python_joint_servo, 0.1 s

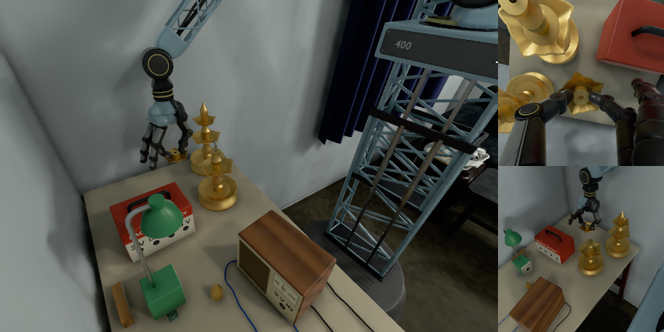R joints 68 78 40 80 -51 46 -20, 617 -482 947, 2 13 -99, 99 12 3, 25, tips 0 -25 175, 30 96 176, 0 23 178, -30 99 175. Torso joints 814. Camera 862 206 1415, -51 -61 -61, -78 62 4
arm.servo_j([1.183, 1.356, 0.702, 1.395, -0.893, 0.803, -0.341])
arm.gripper.move(0.025)
arm.move_thumb(0.000, -0.025, 0.175)
arm.move_index(0.030, 0.096, 0.176)
arm.move_middle(0.000, 0.023, 0.178)
arm.move_ring(-0.030, 0.099, 0.175)
torso.move(0.814)

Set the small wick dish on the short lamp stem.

arm.servo_j([1.216, 1.250, 0.710, 1.549, -0.878, 0.775, -0.282])
arm.gripper.move(0.010)
arm.move_thumb(0.000, -0.014, 0.172)
arm.move_index(0.030, 0.094, 0.177)
arm.move_middle(0.000, 0.006, 0.172)
arm.move_ring(-0.030, 0.098, 0.176)
